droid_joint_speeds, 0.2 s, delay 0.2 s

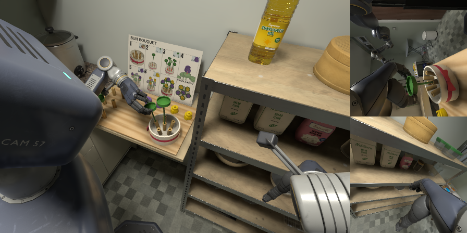R joints 71 93 -51 121 81 -94 61, 422 -241 285, 9 14 -99, 98 -18 7, 96, tips 15 -12 123, 21 106 124, 4 106 125, -13 107 122, -28 104 102. L joints 84 50 -54 95 118 -105 -123, 393 286 172, 62 -52 -59, 55 82 -14, 51, tips 15 -14 124, 24 -79 125, 6 -79 125, -10 -43 56, -22 -41 51. Torso joints 620. Base. Camera 97 -196 699, 47 50 -72, 75 -66 3

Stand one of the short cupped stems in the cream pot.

[0.00, 0.00, 0.00, 0.00, 0.00, 0.00, 0.00, 0.00, 0.000, 0.000, 0.000, 0.000, 0.000, 0.000, 0.000, 0.000, 0.000, 0.000, 0.000, 0.000, 0.000, 0.000, 0.000, 0.00, 0.00, 0.00, 0.00, 0.00, 0.00, 0.00, 0.40, 0.001, 0.016, 0.001, 0.001, -0.018, 0.001, 0.000, -0.017, 0.001, 0.000, 0.000, 0.000, 0.000, 0.000, 0.000, 0.000, 0.000, 0.000, 0.00]
